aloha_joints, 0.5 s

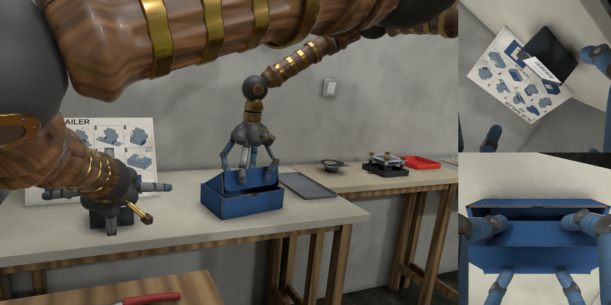R joints 9 99 -125 87 100 -56 28, 693 44 122, 4 0 -100, 71 70 3, 109, tips 0 -65 179, 64 0 179, 0 65 179, -65 0 179. L joints 96 77 -126 113 -30 -15 98, 658 489 135, 89 -18 -42, -41 8 -91, 171, tips 0 95 179, 145 0 158, 0 -96 179, -145 0 159. Torso joints 453. Base. Camera -192 643 457, 84 -49 -24, -50 -87 5
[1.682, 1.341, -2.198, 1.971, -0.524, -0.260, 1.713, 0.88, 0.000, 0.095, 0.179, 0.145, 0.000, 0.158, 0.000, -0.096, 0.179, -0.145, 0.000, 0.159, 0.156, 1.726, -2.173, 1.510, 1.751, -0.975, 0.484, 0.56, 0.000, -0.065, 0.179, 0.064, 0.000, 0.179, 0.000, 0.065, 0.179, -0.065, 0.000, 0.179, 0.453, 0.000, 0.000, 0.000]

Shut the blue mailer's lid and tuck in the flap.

[1.681, 1.343, -2.198, 1.971, -0.523, -0.261, 1.713, 0.71, 0.000, 0.082, 0.179, 0.146, 0.000, 0.158, 0.000, -0.073, 0.179, -0.146, 0.000, 0.158, 0.176, 1.714, -2.188, 1.646, 1.469, -0.923, 0.739, 0.49, 0.000, -0.063, 0.178, 0.061, 0.001, 0.179, 0.002, 0.061, 0.179, -0.061, -0.003, 0.179, 0.452, 0.000, 0.000, 0.000]
